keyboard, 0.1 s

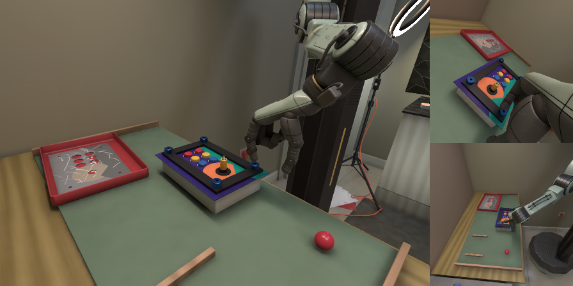R 127 247 466, 0 100 0, -77 0 64, 38, tips 19 17 149, 20 95 150, 8 53 90, -14 48 79. Base. Camera 1166, 1 41 91, 100 -3 0

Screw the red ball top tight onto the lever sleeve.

> d12 s19 q10
